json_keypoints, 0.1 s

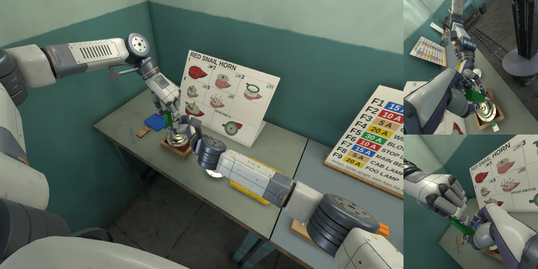R 517 332 165, -6 95 -31, 100 6 0, 12, tips 15 28 124, 15 64 125, 7 45 63, -10 42 56, -22 41 51. L 515 336 207, 1 0 -100, 17 99 0, 24, tips 15 -20 125, 15 -74 126, 7 -44 74, -10 -40 66, -22 -39 59. Base. Head 24 48. Camera 122 32 647, 61 27 -74, 41 -91 0
{"right": {"points": [523.8, 218.5, 202.1, 500.8, 331.3, 165.0, 532.3, 333.3, 164.9], "thumb": [15.0, 28.0, 124.2], "index": [15.1, 63.9, 125.4], "middle": [6.9, 45.1, 62.9], "ring": [-10.5, 42.4, 56.1], "little": [-21.7, 41.5, 51.4]}, "left": {"points": [514.8, 335.5, 327.0, 519.2, 357.5, 207.1, 511.7, 314.1, 207.0], "thumb": [14.8, -19.8, 124.6], "index": [15.4, -73.8, 125.8], "middle": [6.7, -43.9, 73.9], "ring": [-9.7, -39.9, 65.9], "little": [-21.6, -38.8, 59.4]}, "base": [0.0, 0.0, 0.000], "head": [0.420, 0.838]}

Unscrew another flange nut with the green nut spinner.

{"right": {"points": [523.9, 218.3, 202.1, 506.5, 331.5, 165.0, 526.5, 332.8, 164.9], "thumb": [16.2, 40.8, 121.3], "index": [17.6, 52.4, 122.0], "middle": [6.9, 44.3, 63.6], "ring": [-10.7, 42.6, 55.8], "little": [-21.3, 41.4, 51.3]}, "left": {"points": [514.9, 335.9, 327.2, 528.8, 353.2, 207.3, 502.3, 318.4, 207.2], "thumb": [14.7, -19.9, 124.6], "index": [15.4, -73.6, 125.8], "middle": [6.7, -43.9, 74.0], "ring": [-9.8, -39.8, 65.9], "little": [-21.4, -38.9, 59.5]}, "head": [0.418, 0.837]}
